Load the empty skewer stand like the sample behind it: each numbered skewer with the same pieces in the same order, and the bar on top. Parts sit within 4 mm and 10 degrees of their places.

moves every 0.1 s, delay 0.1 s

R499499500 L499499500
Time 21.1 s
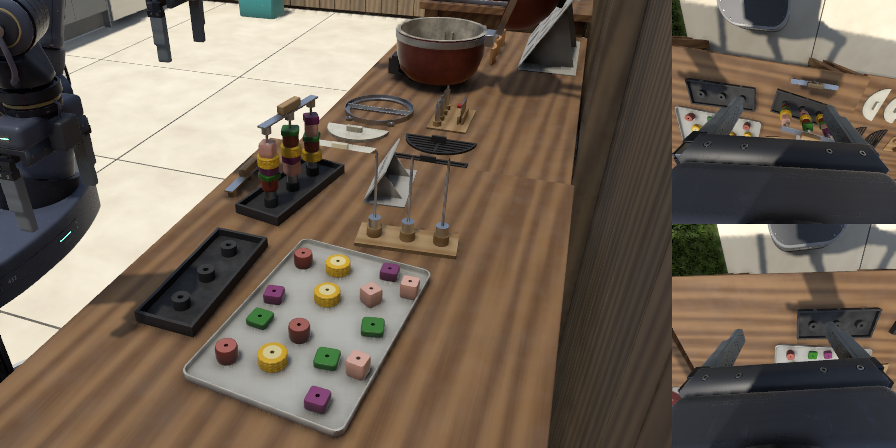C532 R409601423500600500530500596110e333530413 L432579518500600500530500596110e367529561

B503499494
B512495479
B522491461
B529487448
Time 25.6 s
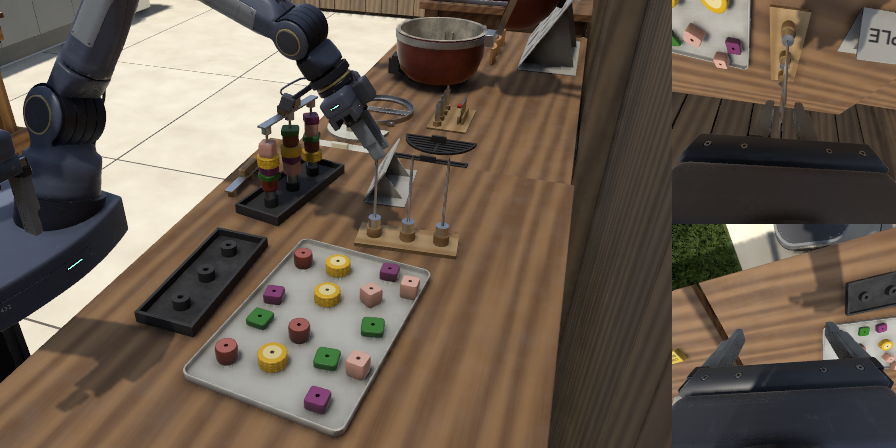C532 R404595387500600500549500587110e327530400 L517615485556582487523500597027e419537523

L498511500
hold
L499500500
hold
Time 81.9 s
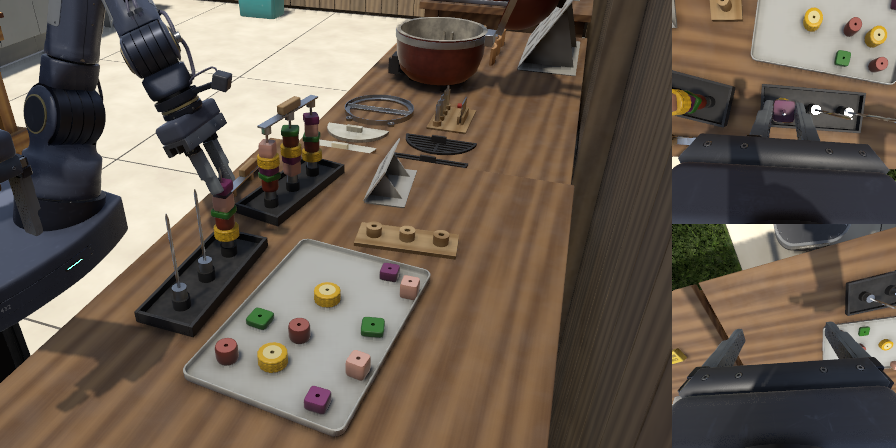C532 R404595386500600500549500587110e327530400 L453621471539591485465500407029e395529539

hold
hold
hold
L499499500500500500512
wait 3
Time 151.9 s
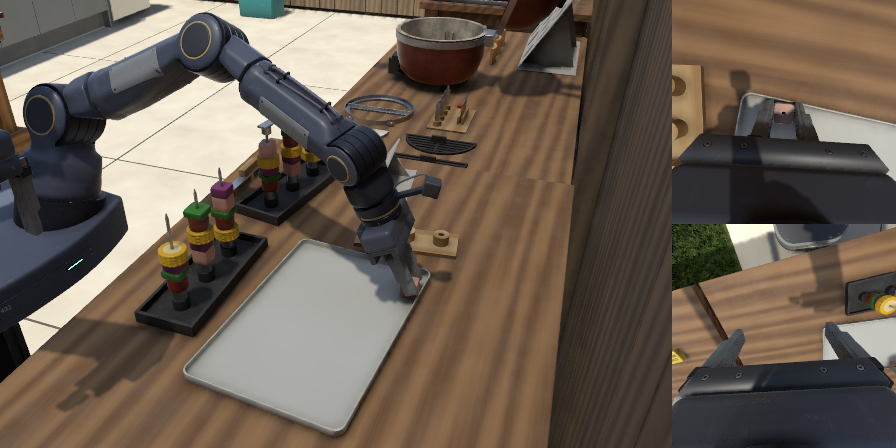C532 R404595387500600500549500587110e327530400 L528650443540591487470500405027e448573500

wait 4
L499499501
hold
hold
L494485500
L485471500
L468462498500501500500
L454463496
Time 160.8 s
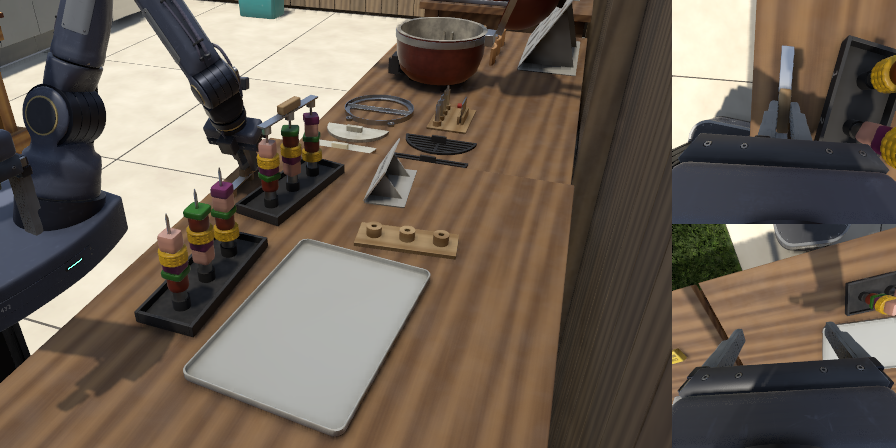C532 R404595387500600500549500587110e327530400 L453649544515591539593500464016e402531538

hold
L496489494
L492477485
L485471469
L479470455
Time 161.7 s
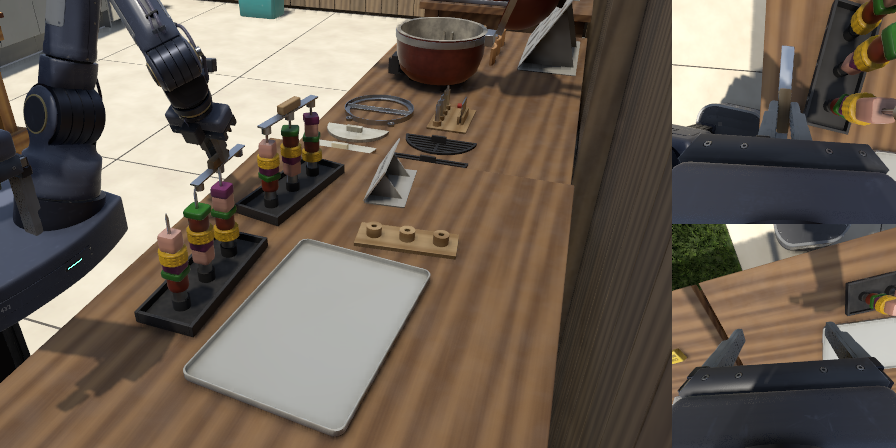C532 R404595387500600500549500587110e327530400 L441630517516591539593500464016e392529541

L490470441
L495470441
L500471442
L504470442
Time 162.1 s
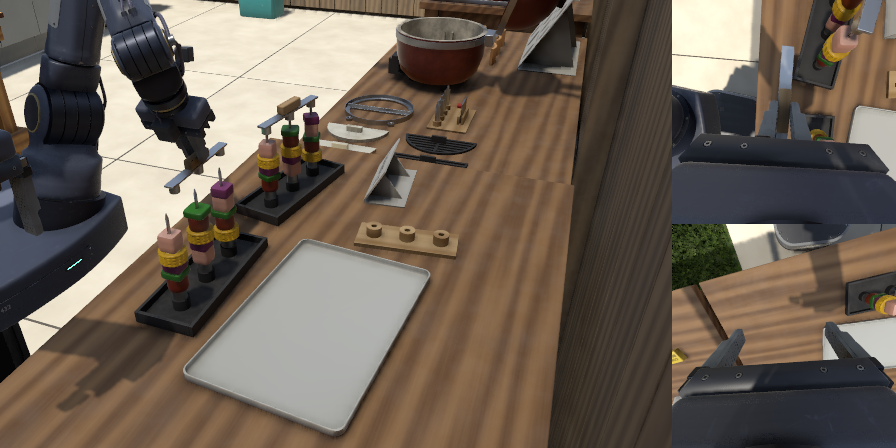C532 R404596387500600500549500587110e327530400 L438617492515591539593500464016e397529534

L508471442
L511472444
L513475447500501500500
L513479454
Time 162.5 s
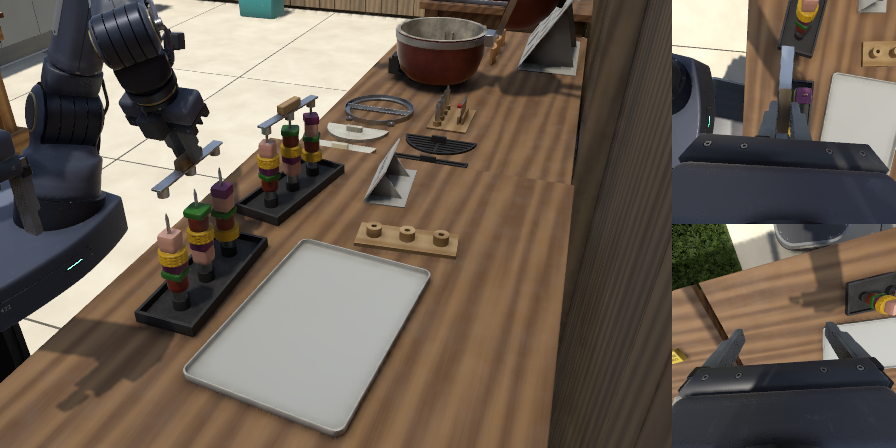C532 R404596387500600500549500587110e327530400 L442605467515591539593500464016e406530517

L509490469
L505500485
L502503496
hold
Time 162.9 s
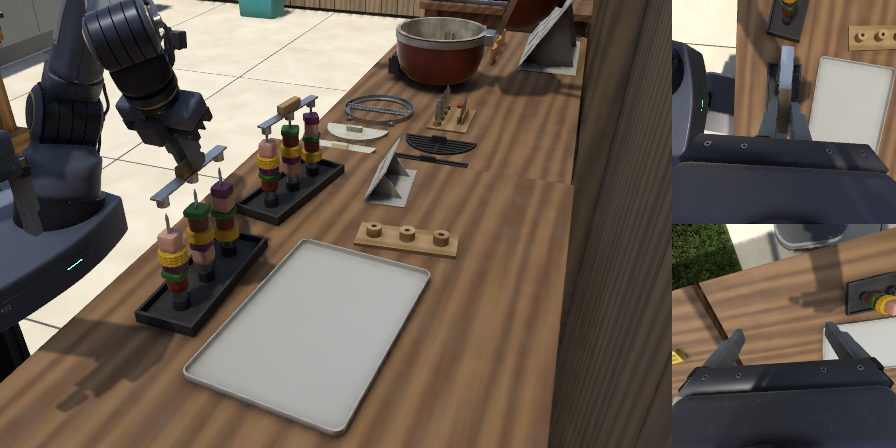C532 R404596386500600500549500587110e327530400 L445602455515591539593500463016e411533505

L499499501
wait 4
L499499502
hold
hold
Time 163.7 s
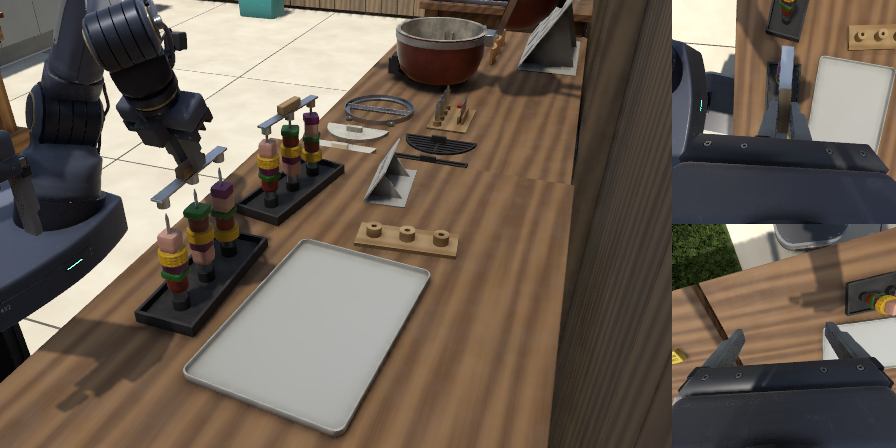C532 R404596387500600500549500587110e327530400 L445602455515591539593500463016e411534505

hold
L499502501
L498506501
L498510501
L499510501
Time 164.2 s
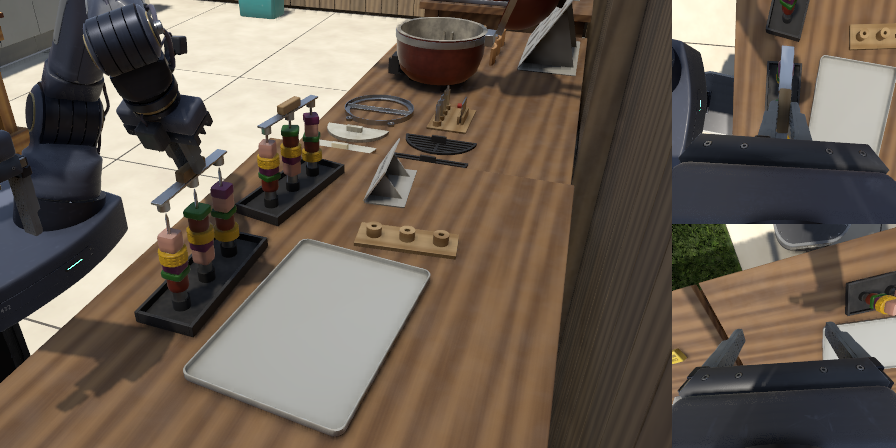C532 R404596387500600500549500587110e327530400 L445604455515591539593500463016e411534505

L500509501500497500500
L499506501500495500500
L499503500500496500500
L499501500
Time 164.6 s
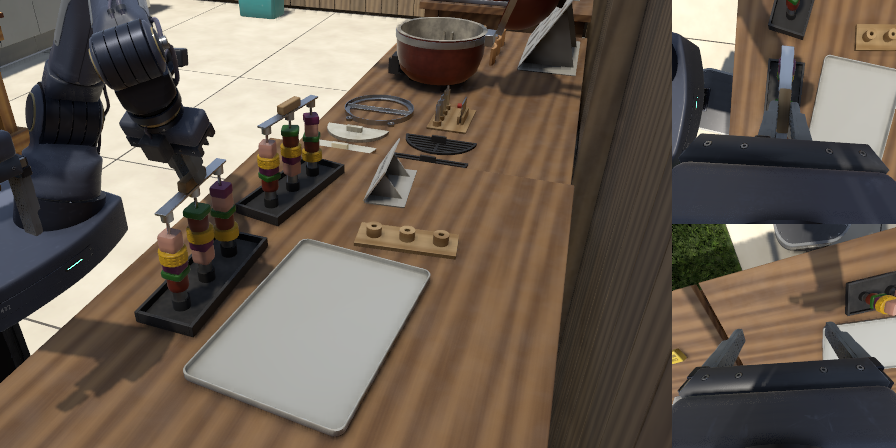C532 R404596387500600500549500587110e327530400 L445608455514591540595500467016e412534504

L499501501
L499502501
L500501501500501500500
L500501501500503500500
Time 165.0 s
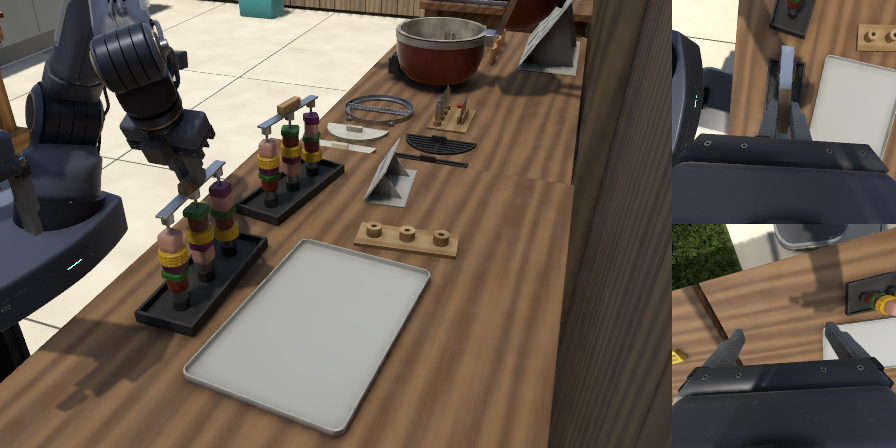C532 R404595387500600500549500587110e327530400 L445609455513591540595500468016e412534503

hold
hold
L500501501
L500501500500500500510
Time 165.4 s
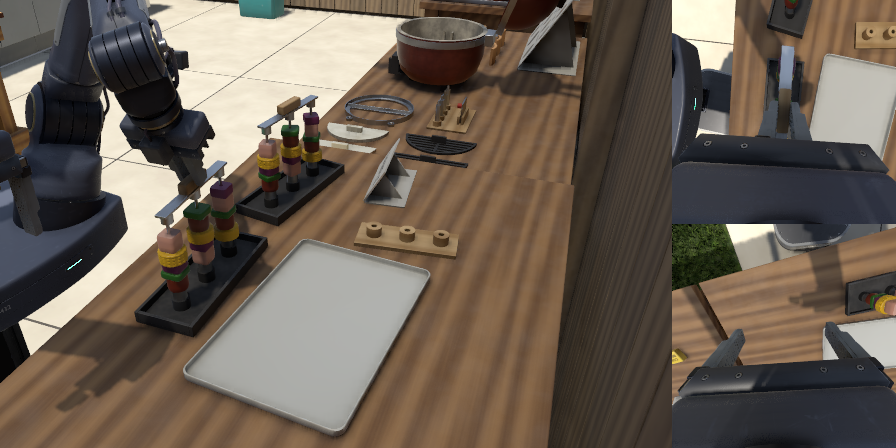C532 R404596387500600500549500587110e327530400 L445609455514591539594500466016e412534504

L500501501500500500503
L500501501500500500520
hold
L499500501
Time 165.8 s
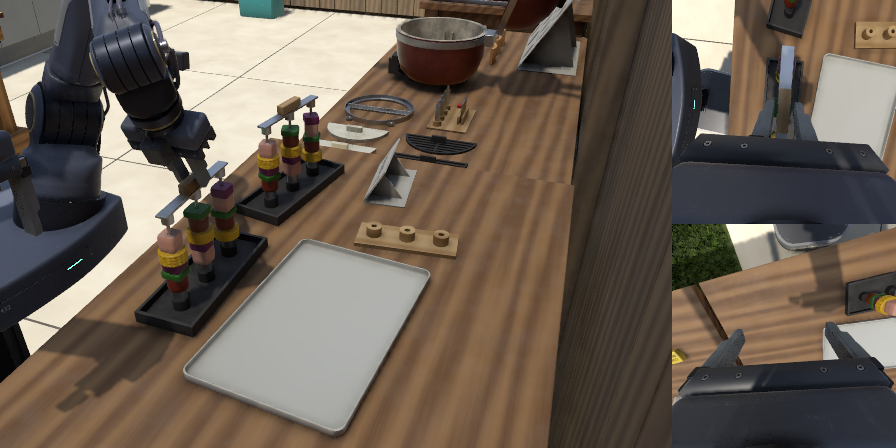C532 R404596387500600500549500587110e327530400 L445609455514591539594500466026e412535504

hold
hold
hold
L499497501
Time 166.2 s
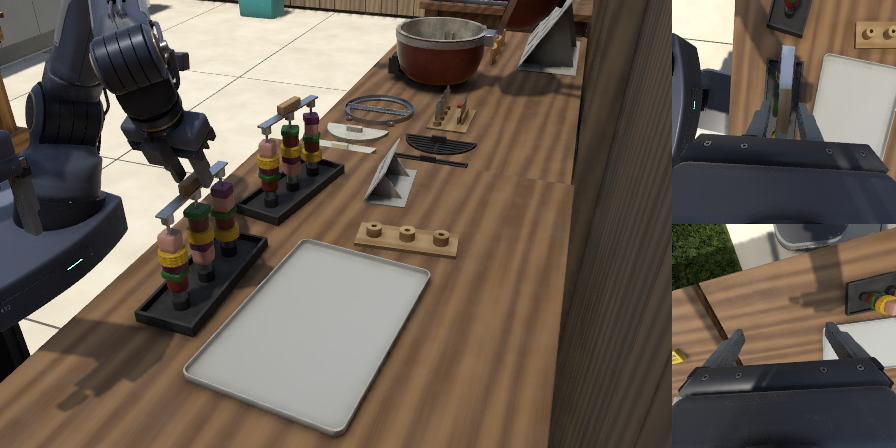C532 R404595387500600500549500587110e327530400 L445609455514591540594500466036e412535503

L499485501
L501471503500500500540
L507462515500500500540
L515459530500500500540
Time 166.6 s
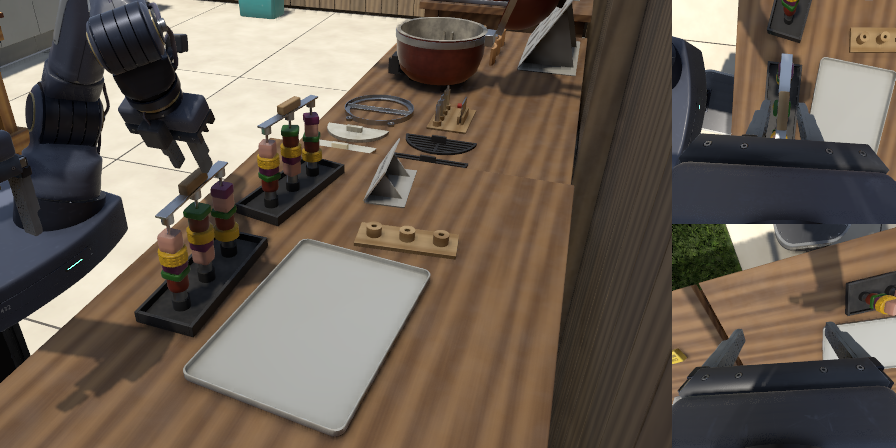C532 R404596386500600500549500587110e327530400 L446601456514591539594500466036e411534505

L521462542500500500540
L523470545500500500540
L519479536500500500533
L512487524
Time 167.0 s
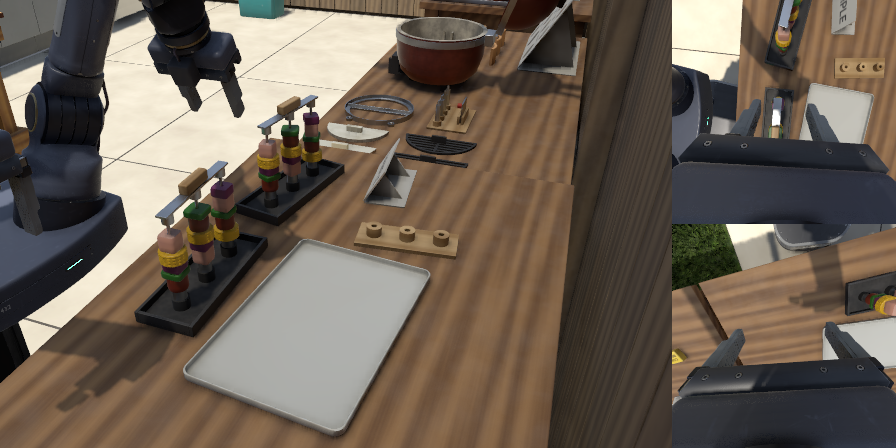C532 R404595387500600500549500587110e327530400 L455586473514591539594500466069e408531517

L506493512
hold
L499499501
hold
hold
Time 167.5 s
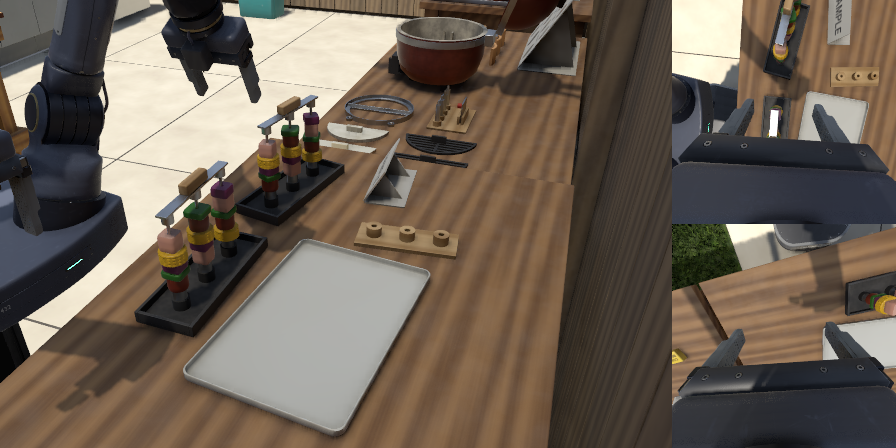C532 R404596387500600500549500587110e327530400 L457584477514591539594500466080e407530520

hold
hold
hold
hold
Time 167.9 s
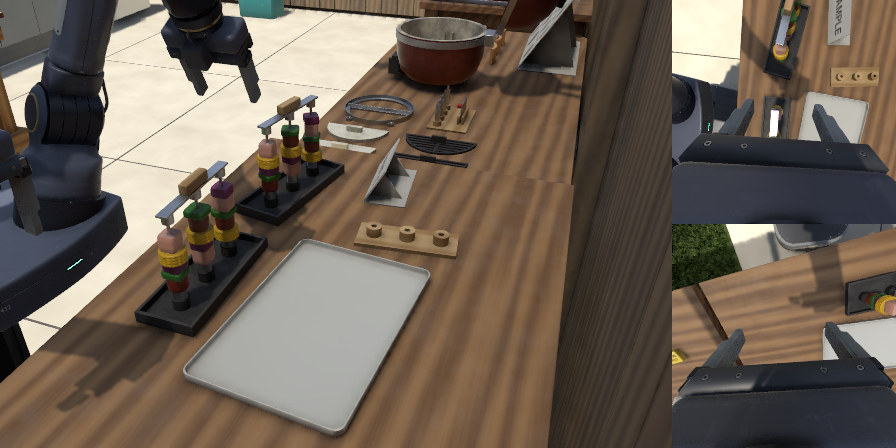C532 R404595387500600500549500587110e327530400 L457584477514591539594500466080e407530520

hold
hold
hold
hold
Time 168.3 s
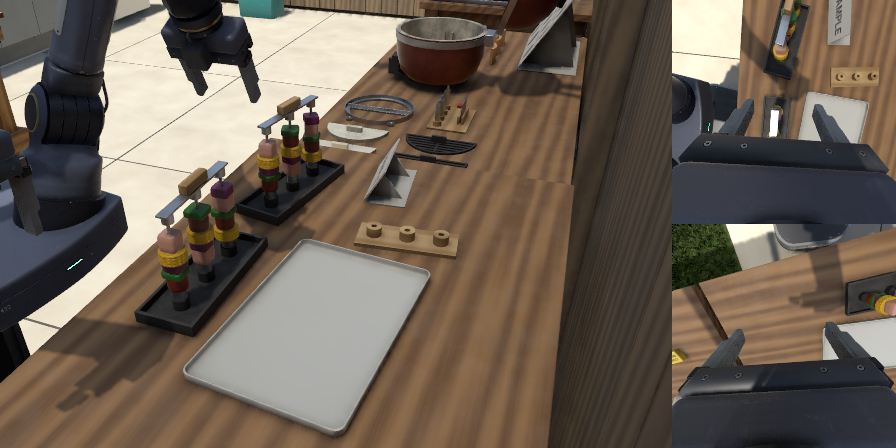C532 R404595387500600500549500587110e327530400 L457584477514591539594500466080e407530520

done
